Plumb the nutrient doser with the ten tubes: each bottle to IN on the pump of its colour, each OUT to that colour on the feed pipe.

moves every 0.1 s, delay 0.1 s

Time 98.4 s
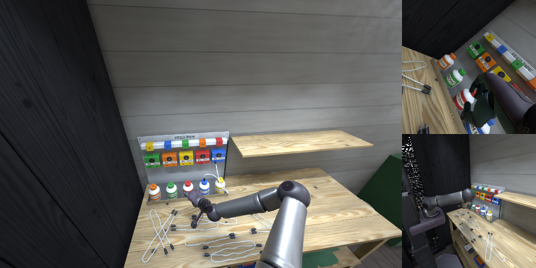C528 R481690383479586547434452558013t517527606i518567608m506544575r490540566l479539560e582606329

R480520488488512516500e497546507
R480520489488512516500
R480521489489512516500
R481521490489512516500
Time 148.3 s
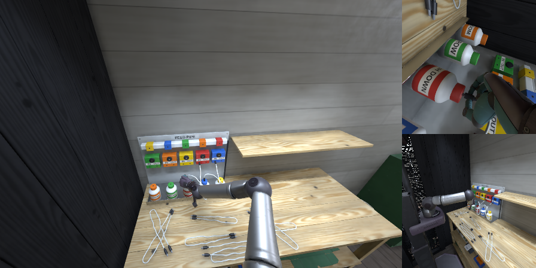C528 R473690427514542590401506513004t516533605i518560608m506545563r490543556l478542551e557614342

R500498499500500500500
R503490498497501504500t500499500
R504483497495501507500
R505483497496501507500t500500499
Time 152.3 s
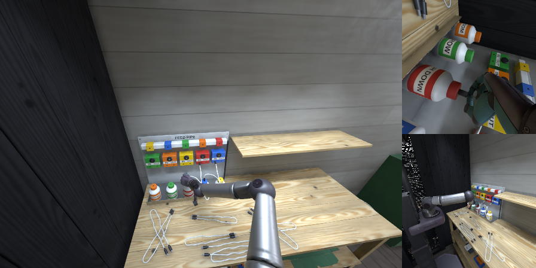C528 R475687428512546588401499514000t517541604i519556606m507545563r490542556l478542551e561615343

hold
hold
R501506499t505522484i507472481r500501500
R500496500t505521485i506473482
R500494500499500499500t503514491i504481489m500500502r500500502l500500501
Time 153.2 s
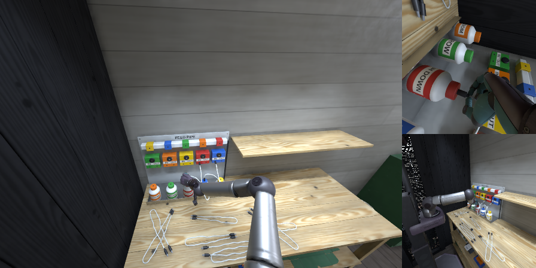C528 R475686427512547587401500514001t518535605i518559607m507543570r490541561l478539555e560611341

Rt499494501i499506501m499501504r500500504
Rt500499499i500501500m499501505
R500499498t499495499i499505500
R499498493m500501503
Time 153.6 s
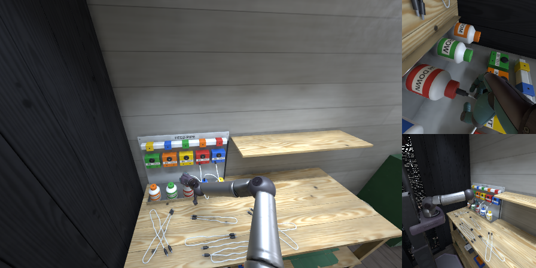C528 R475686427512547587401500514015t517526607i517568608m506543574r490540566l479539559e560611341

R499495487
R498491478e505488496
R497485470m500500499e505483495
R495475464m500499498e506473492
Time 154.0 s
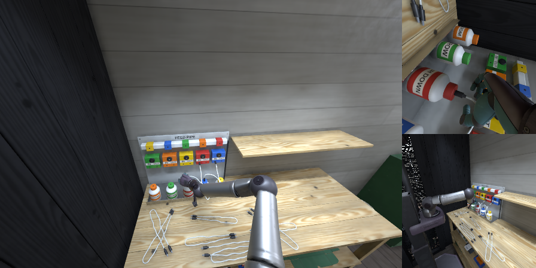C528 R474684422512547587401500514023t516521607i516573608m506544576r490540566l479539559e561609340

R495467462500499500500t501505500i501495500
R498471457497496502500
R500480453493493504500i501495500
R500491453489489506500t500503499i500497500e527486483
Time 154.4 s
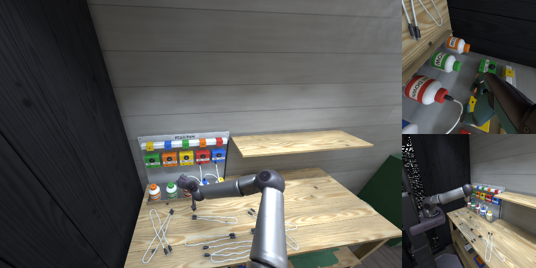C528 R473675410510549587401499511017t517524607i517569608m506543574r490540566l479539559e564599337

R499496457486486507500e529495484
R497500461484484507500e529500485
R495502463483483507500t500499499i501497499
R494505464482483506500t500505498i501492497m500500498r500500498l500500498
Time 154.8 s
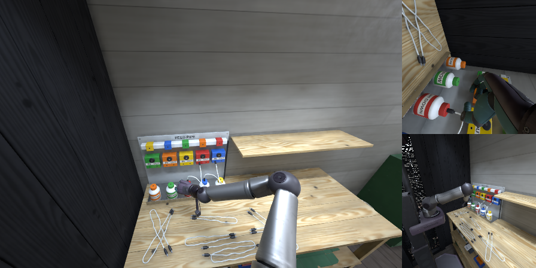C528 R471674395492562578400492496013t517527606i517567608m506543574r490540566l479539559e572595332

R492507465482484505500t500501500i500497499m500501500r501500500l501500500
R491509466481484504500t501506499i501494498m500500498r500500498l500500499
R490510467481484503500t500498502i499504502m500500501r500500501l500500501
R489511468481484503500t500498501m500500501l500500501
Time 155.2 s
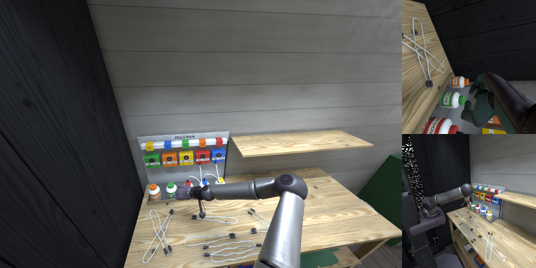C528 R468677383475576560403484480007t517530605i518562606m506543573r490540565l479539558e577596329

R488511468481484502500
R487512468480484501500
R487513469480484499500i500501500
R486515470480485498500
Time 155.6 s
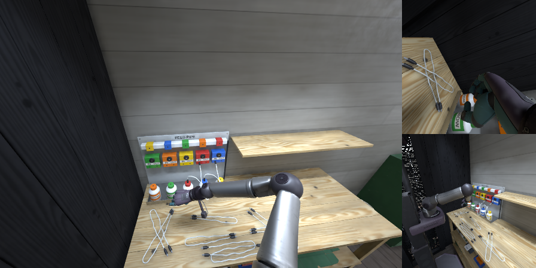C528 R463682371464586536409476467012t517528606i517566608m506543574r490540566l479539559e574596331

R486516471480485497500
R485517471480485496500e466505517
R485517472481485496500e463507517
R484518473481485495500e461510517
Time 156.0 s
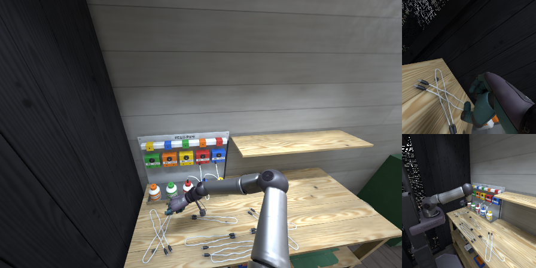C528 R458688361463593509414470458013t517527606i517567608m506543574r490540566l479539559e565597336

R484519473481485494500
R484520474481486493500
R484521474481486492500
R484521475482486491500
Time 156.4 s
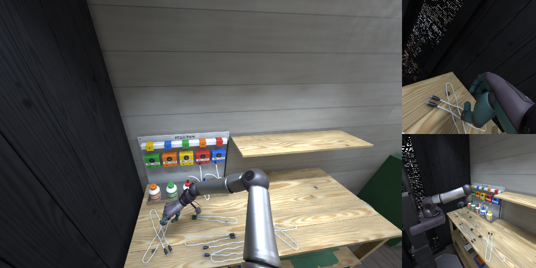C528 R453694351470594483420466451013t517527606i517567608m506543574r490540566l479539559e552602342

R484522475482486490500
R484523476482486489500
R484525477482486489500
R485526479483486489500
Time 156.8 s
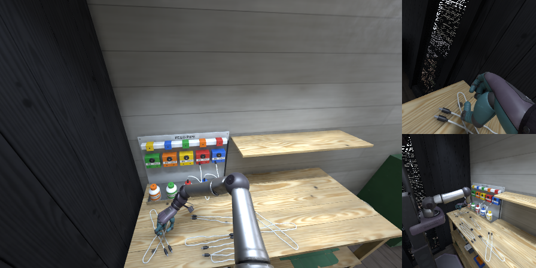C528 R448702342486590459424464446013t517527606i517567608m506543574r490540566l479539559e536611346

R485528480484486489500
R487534481486488489500
R488538483489490491500
R493530488493494494500
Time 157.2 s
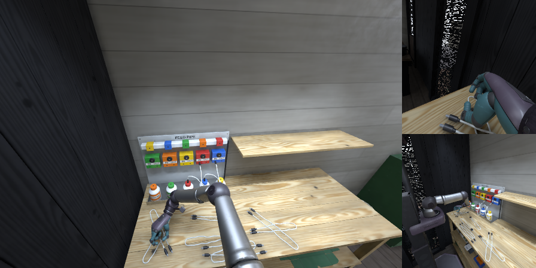C528 R444712335505582442429462441013t517527606i517567608m506543574r490540566l479539559e518625345

hold
R500505497
hold
hold
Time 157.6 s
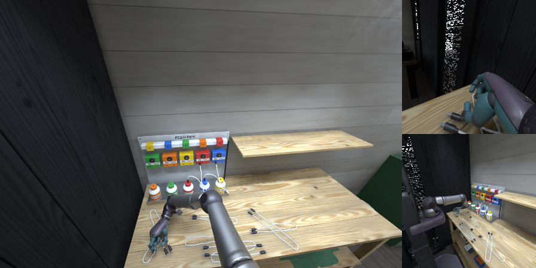C528 R442718333510578439429462440013t517527606i517567608m506543574r490540566l479539559e510634343

hold
R504512496
R507524492500499500500
R508528492
R506522496
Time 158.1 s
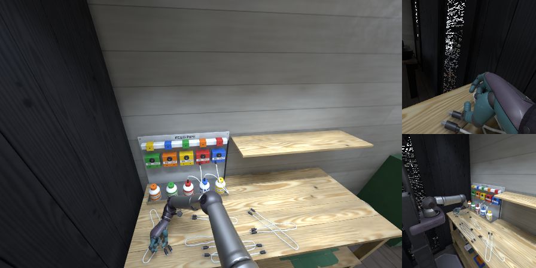C528 R443721332510579439429462440013t517527606i517567608m506543574r490540566l479539559e510637342

R509513503
R514506510
R519503513
R520500514t499497502
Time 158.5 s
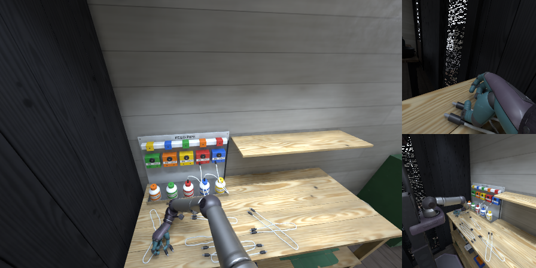C528 R446727333511579439430463439010t518530605i517567608m506543574r490540566l479539559e510641342

R515492511
R508485505501500499500
R500485502505500495500
R495490501510500491500
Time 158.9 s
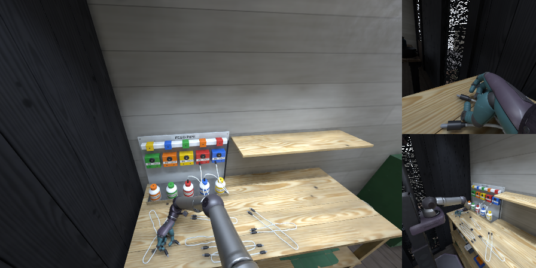C528 R451725336511579439430463439013t517527607i517567608m506543574r490540566l479539559e512640342

R492495501514500487500
R491497500516500486500
R491498500516501485500
R492498500516501486500
